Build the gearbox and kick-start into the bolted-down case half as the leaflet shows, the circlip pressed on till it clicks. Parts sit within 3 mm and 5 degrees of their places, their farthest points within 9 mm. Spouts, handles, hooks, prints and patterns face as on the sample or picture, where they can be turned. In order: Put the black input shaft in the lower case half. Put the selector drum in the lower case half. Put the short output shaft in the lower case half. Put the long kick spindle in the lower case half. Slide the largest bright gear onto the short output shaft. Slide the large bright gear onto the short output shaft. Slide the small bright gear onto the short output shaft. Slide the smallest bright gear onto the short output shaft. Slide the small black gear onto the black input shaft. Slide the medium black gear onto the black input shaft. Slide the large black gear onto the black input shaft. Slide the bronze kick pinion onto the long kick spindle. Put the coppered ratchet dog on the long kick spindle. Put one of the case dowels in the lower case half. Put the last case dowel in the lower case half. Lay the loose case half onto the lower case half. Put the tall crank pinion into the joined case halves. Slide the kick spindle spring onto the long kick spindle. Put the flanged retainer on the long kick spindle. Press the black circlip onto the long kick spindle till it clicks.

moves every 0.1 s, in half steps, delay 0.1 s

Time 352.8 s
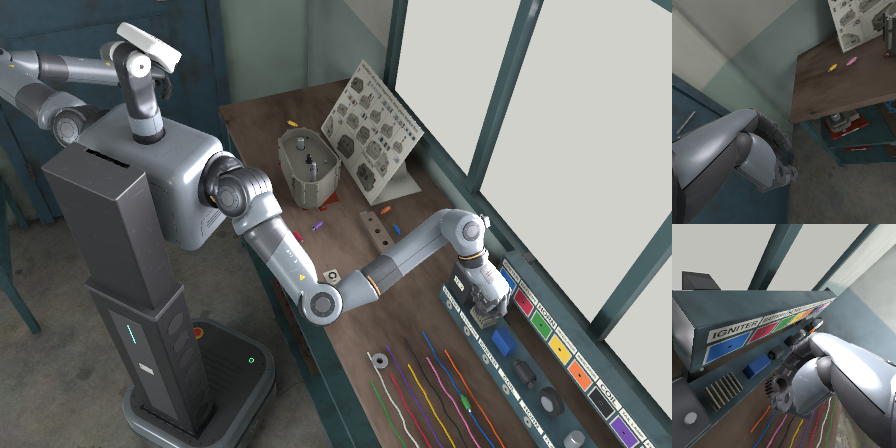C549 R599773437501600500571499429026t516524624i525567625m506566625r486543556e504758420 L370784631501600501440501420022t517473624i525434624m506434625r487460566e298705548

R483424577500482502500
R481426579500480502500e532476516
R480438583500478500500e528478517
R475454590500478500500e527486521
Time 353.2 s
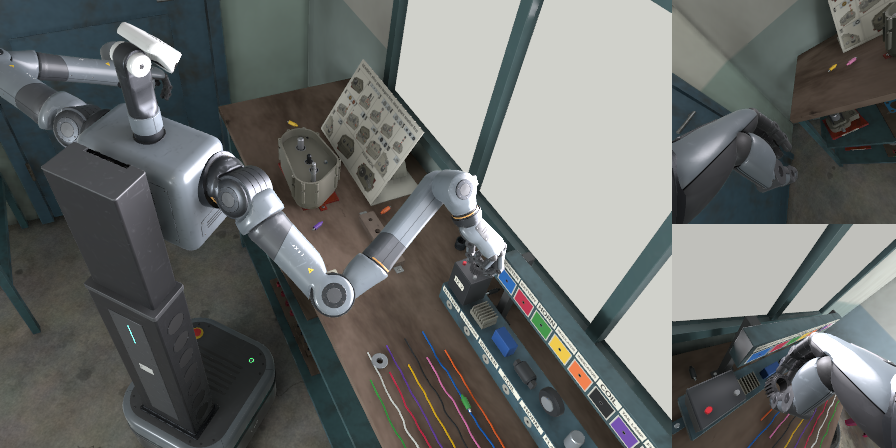C549 R595757455501600500581499441026t516524624i525567625m506566625r486543556e510754423 L370784631501600501440501420022t517473624i525434624m506434625r487460566e298705548

R472478598500476502500e521494522
R468502601500474502500e515502520
R466512601500472500500e511506521
R464514599502474500500e509508521
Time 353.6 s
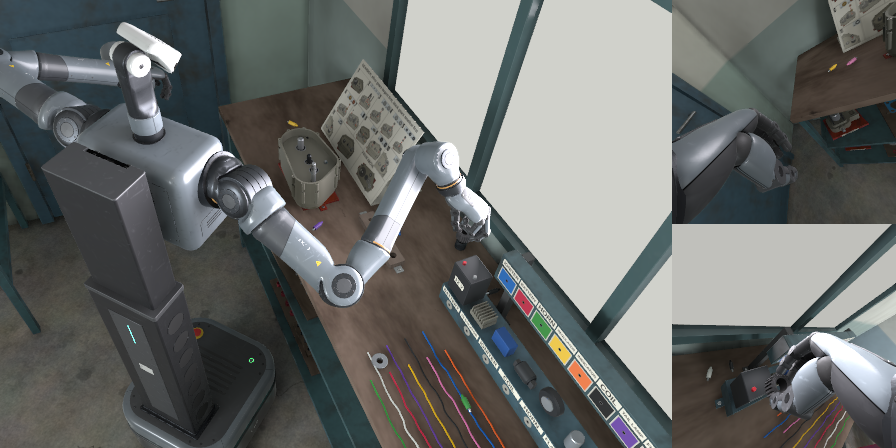C549 R588756477500600499591499458026t516524624i525567625m506566625r486543556e514754428 L370784631501600501440501420022t517473624i525434624m506434625r487460566e298706548

R460514600502474500500e511504523
R457516598500474502500e513504525
R455516596500474502500e513504527
R453516596502474500500e513502527
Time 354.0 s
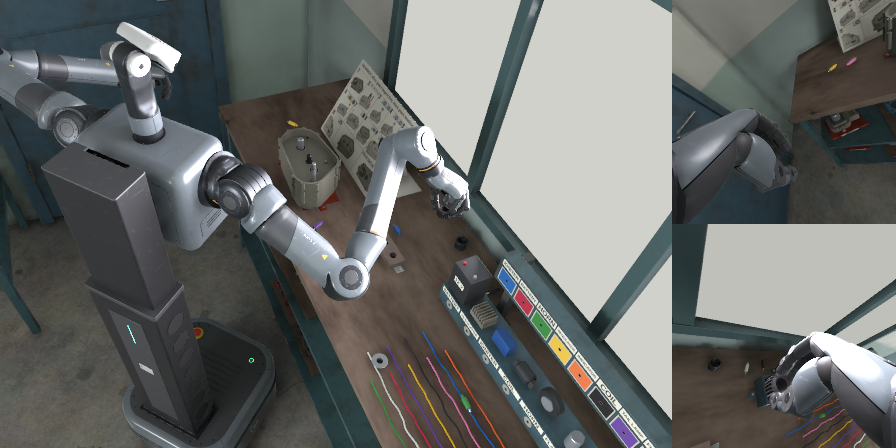C549 R579760499500600499597499477026t516524624i525567625m506566625r486543556e517754434 L370784631501600501440501420022t517473624i525434624m506434625r487460566e298705548

R451516593502474500500
R449516593502472502500
R447514591502474502500
R443514592500474500500
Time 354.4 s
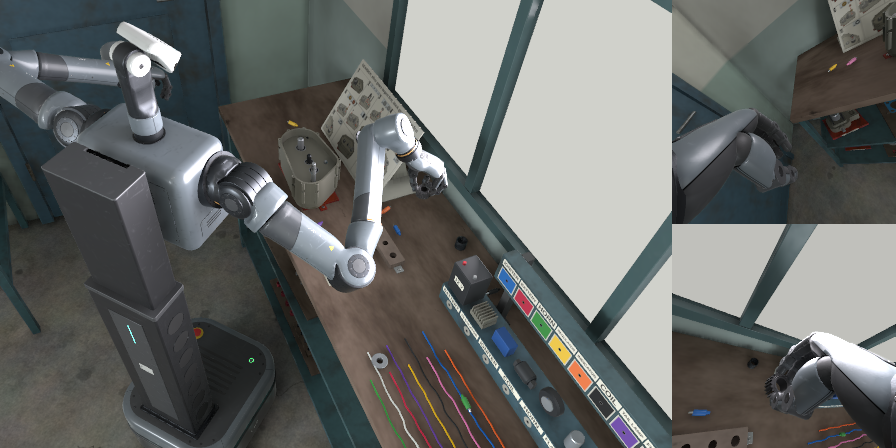C549 R568763520500600500600500497026t516524624i525567625m506566625r486543556e520755441 L370784631501600501440501420022t517473624i525434624m506434625r487460566e298705548

R440514590500474500500
R438514586502472502500e513500541
R436516584502472502500e511500543
R435516582502474500500
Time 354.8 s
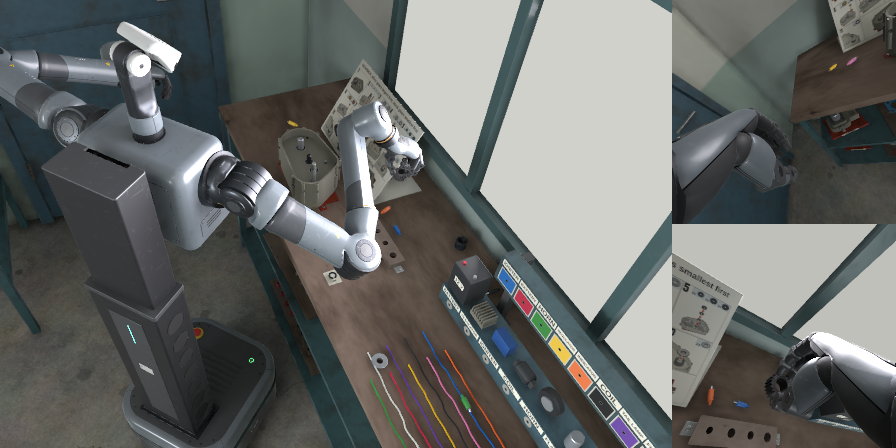C549 R554767539501600499598500517026t516524624i525567625m506566625r486543556e523755451 L370784631501600501440501420022t517473624i525434624m506434625r487460566e298705548

R433514581502474500500
R431514581500474502500
R429516579500474502500
R427516575502474500500
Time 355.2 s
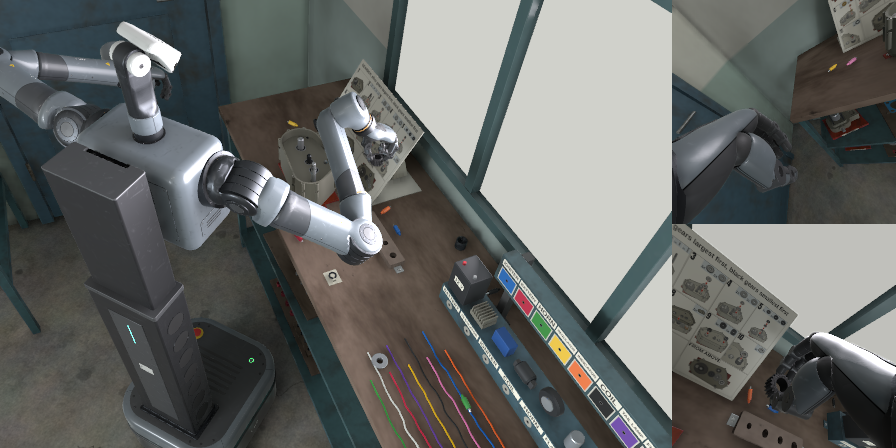C549 R539770557501600499593500537026t516524624i525567625m506566625r486543556e524757464 L370784631501600501440501420022t517473624i525434624m506434625r487460566e298705548

R424514572502474500500
R424514572502474502500e493506557
R420514572500474502500e491504560
R420514568500474500500
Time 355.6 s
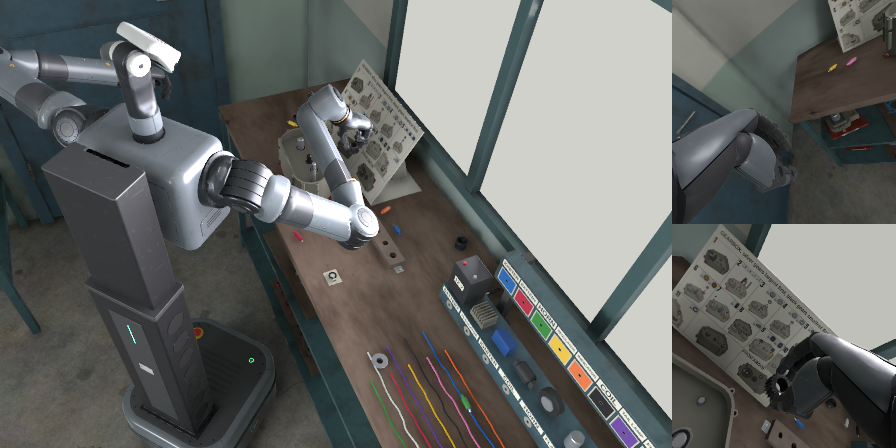C549 R521774573501600499584500554026t516524624i525567625m506566625r486543556e522758477 L370784631501600501440501420022t517473624i525434624m506434625r487460566e299705548

R417516566502474500500
R417516564502474502500
R417514560500474502500
R418512558500474502500
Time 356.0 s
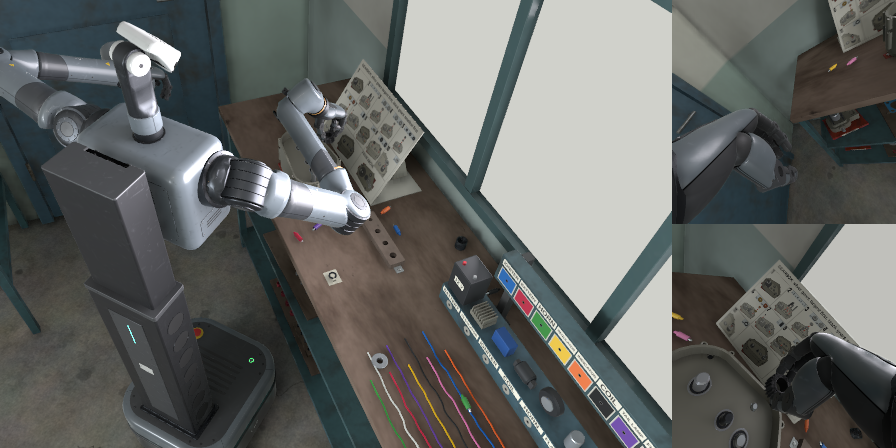C549 R503777588501600499571500570026t516524624i525567625m506566625r486543556e517760491 L370784631501600501440501420022t517473624i525434624m506434625r487460566e299705548

R431510549502480500500t502513497e481498545
R446510537502484500500
R464506522500488502500
R479502511500494502500
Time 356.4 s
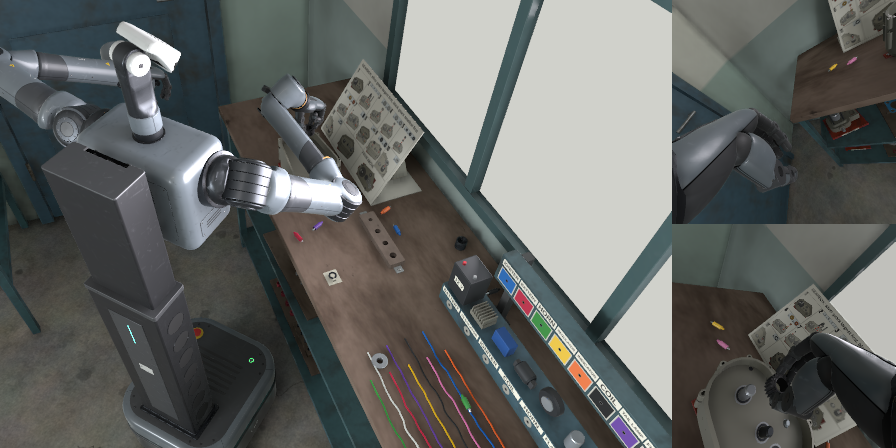C549 R490780597501600500561500579026t517524624i525567625m506566625r486543556e513760499 L370784631501600501440501420022t517473624i525434624m506434625r487460566e298705548

R491500505
hold
hold
R500498500
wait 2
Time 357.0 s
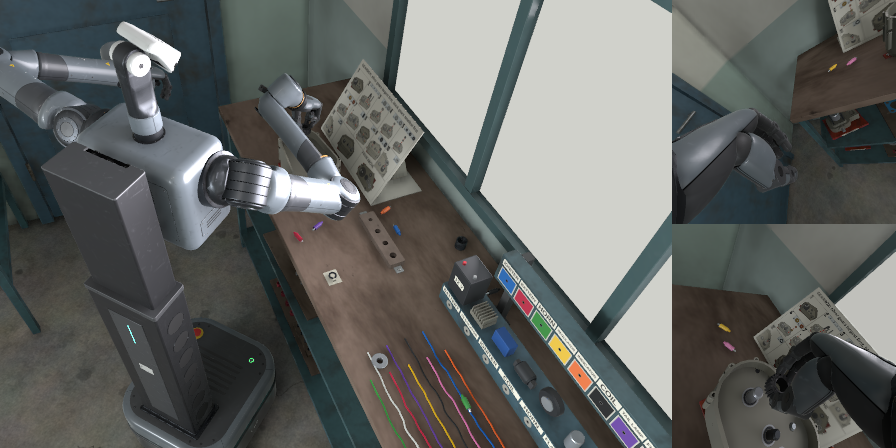C549 R489780598500600500561500579026t517524624i525567625m506566625r486543556e513760500 L370784631501600501440501420022t517473624i525434624m506434625r487460566e298705548

R500500500500498500500
hold
hold
R492512501
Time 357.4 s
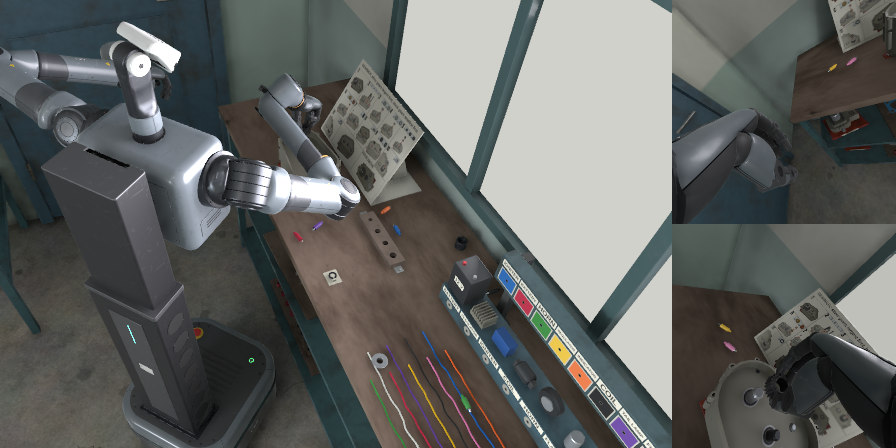C549 R489780598500600500560500580026t517524624i525567625m506566625r486543556e513760500 L370784631501600501440501420022t517473624i525434624m506434625r487460566e298705548

R482526504
R484532504
R492530503
R498522500
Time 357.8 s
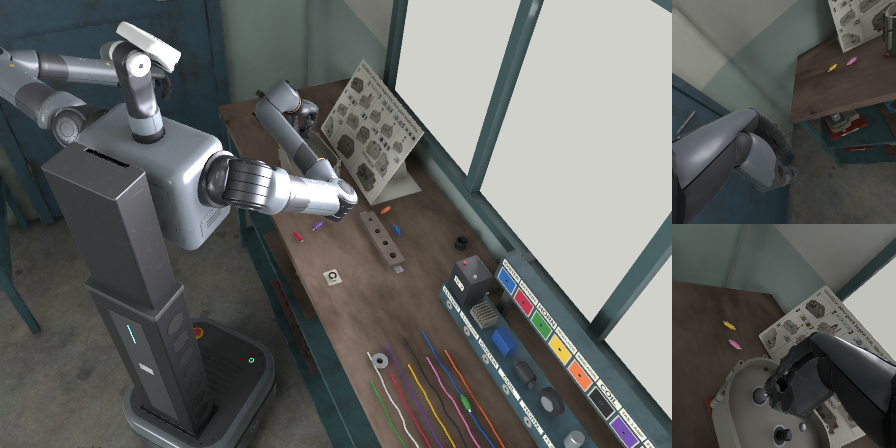C549 R486786599501600500560500580026t517524624i525567625m506566625r486543556e511762500 L370784631501600501440501420022t517473624i525434624m506434625r487460566e299705548

R500514498
R500508500
R500508500
hold
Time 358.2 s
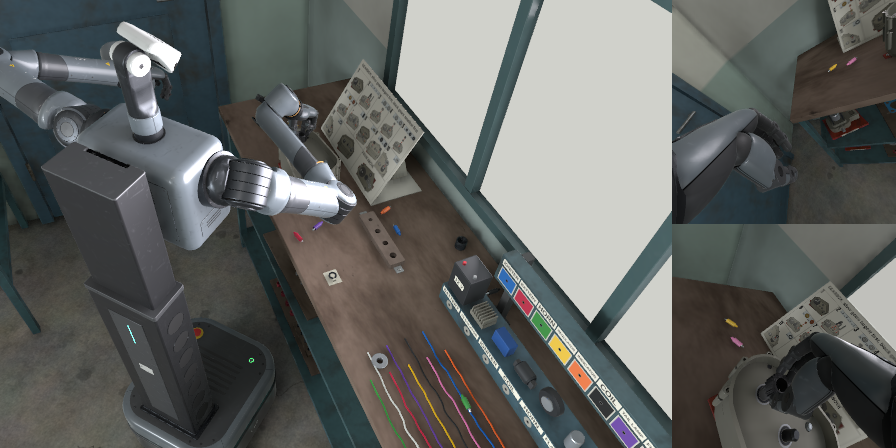C549 R486789598500600500560500580026t517524624i525566625m506566625r486543556e511763499 L370784631501600501440501420022t517473624i525434624m506434625r487460566e298705548

hold
hold
hold
hold
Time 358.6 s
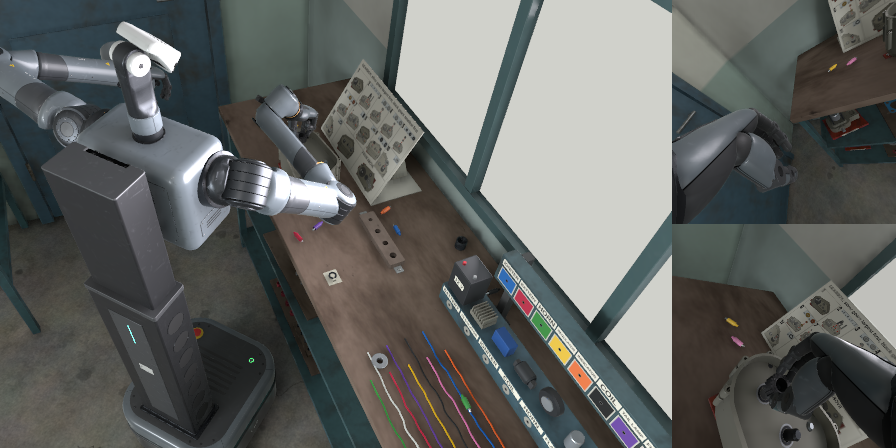C549 R486789598500600500560500580026t517523624i525566625m506566625r486543556e511763499 L370784631501600501440501420022t517473624i525434624m506434625r487460566e298705548

hold
R502498500
hold
hold
R500512500
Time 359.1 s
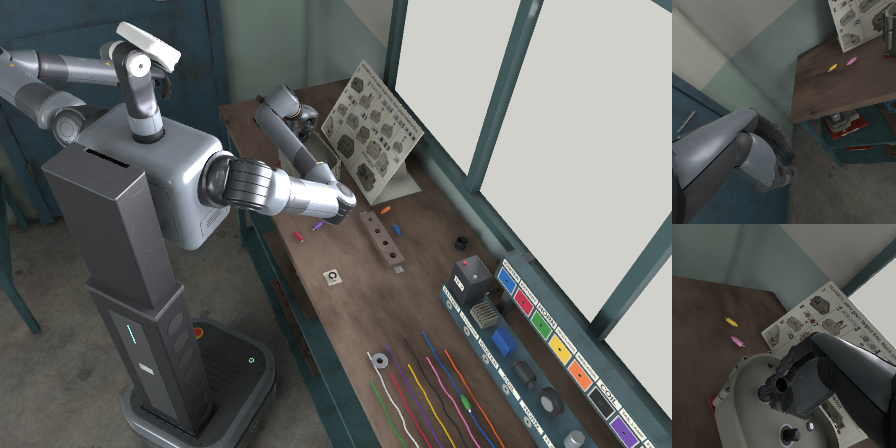C549 R486789598500600500560500580026t517523624i525566625m506566625r486543556e511763499 L370784631501600501440501420022t517473624i525434624m506434625r487460566e298705548

R500526500
R502530500
R502528500
R502522500
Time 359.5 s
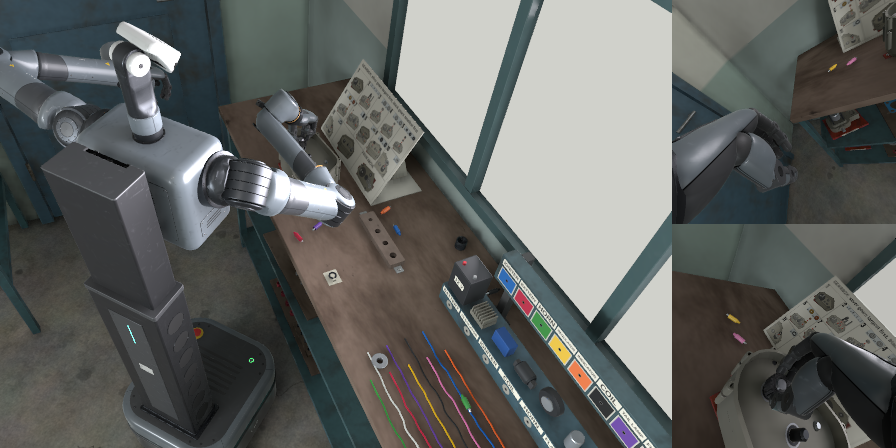C549 R486795598500600500560500580026t517523624i525566625m506565624r486543556e510765497 L370784631501600501440501420022t517473624i525434624m506434625r487460566e298705548

R502516500t500514497
R502508500e504498500
Re504496500
hold
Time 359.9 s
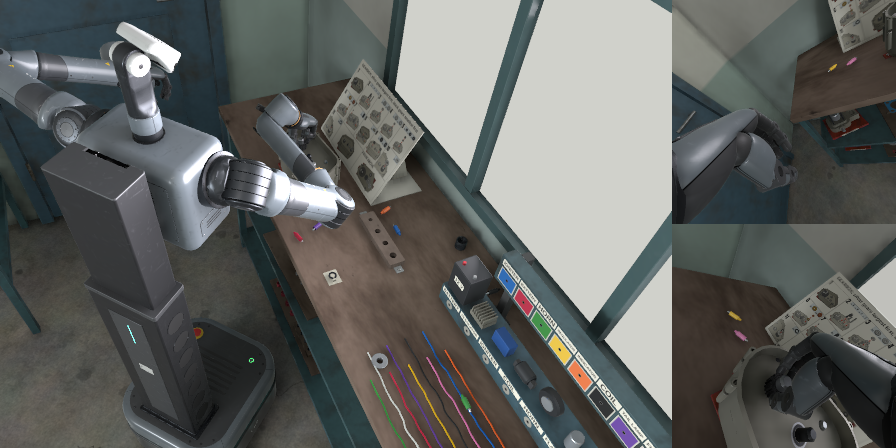C549 R486797598501600500560499580026t517523624i525566625m506565624r486543556e510765497 L370784631501600501440501420022t517473624i525434624m506434625r487460566e298705548

hold
R502502500t500510498i500495499m500496499
Rt500504500i500498500m500499500
Rt500499500i500501500m500501500
Rt500499500i500501500m500501500
Rt500499500i500502500m500502500
Rt500498500i500503500m500503500
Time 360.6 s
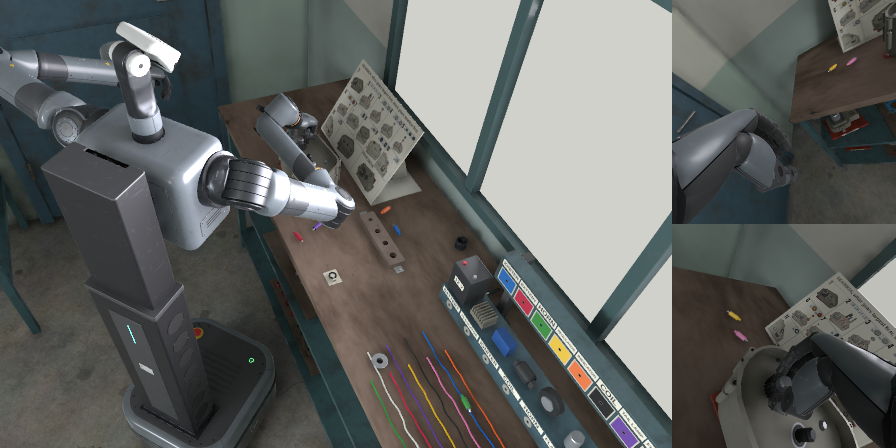C549 R486797599501600500560500580030t517521624i525568625m506566625r486543556e510765497 L370784631501600501440501420022t517473624i525434624m506434625r487460566e299705548

Rt500497500i500504500m500504500
hold
Rt500499500i500503500m500503500r500499502
Rt500502500r500499505
